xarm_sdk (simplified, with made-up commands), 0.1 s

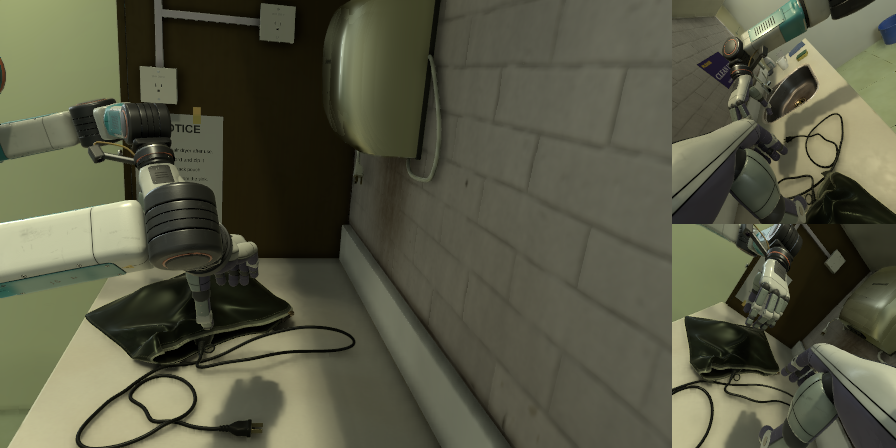R 426 -542 189, 18 25 -95, 55 78 31, 70, tips 15 5 122, 21 90 123, 4 91 123, -13 90 119, -28 90 104. L 395 -352 201, 6 -4 -100, 0 100 -4, 60, tips 15 -10 122, 21 -85 123, 4 -85 123, -13 -86 119, -28 -86 105. Camera 221 -1166 497, 51 81 -28, 86 -51 8
right.set_servo_cartesian([425.7, -541.7, 188.7, 162.0, 0.1, 144.6])
right.set_gripper_position(643)
right.move_thumb(14.7, 4.8, 121.7)
right.move_index(21.4, 89.8, 122.5)
right.move_middle(3.5, 90.6, 123.0)
right.move_ring(-12.7, 90.3, 119.2)
right.move_little(-28.1, 90.3, 103.8)
left.set_servo_cartesian([394.6, -351.9, 201.4, -177.6, 3.7, -179.6])
left.set_gripper_position(547)
left.move_thumb(15.0, -10.2, 121.8)
left.move_index(20.9, -85.1, 123.2)
left.move_middle(3.8, -85.1, 122.7)
left.move_ring(-12.8, -85.7, 119.1)
left.move_little(-28.0, -86.0, 105.3)

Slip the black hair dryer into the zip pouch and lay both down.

finish()
